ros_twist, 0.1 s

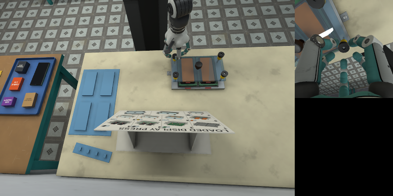R 418 171 103, 0 0 -100, -98 -17 0, 44, tips 0 -30 147, 29 -9 147, 18 24 146, -18 24 146, -29 -10 147. Base. Camera 930 109 739, -39 -10 -92, -3 99 -10

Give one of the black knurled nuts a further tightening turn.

twist: {linear: {x: 0.000, y: 0.000, z: 0.000}, angular: {x: 0.00, y: 0.00, z: 0.00}}
gripper: {position: 0.044}
thumb: {thumb_x: 0.000, thumb_y: 0.000, thumb_z: 0.000}
index: {index_x: 0.000, index_y: 0.000, index_z: 0.000}
middle: {middle_x: 0.000, middle_y: 0.000, middle_z: 0.000}
ring: {ring_x: 0.000, ring_y: 0.000, ring_z: 0.000}
little: {little_x: 0.000, little_y: 0.000, little_z: 0.000}
cmd_vel: {linear: {x: 0.000, y: 0.000}, angular: {z: 0.00}}
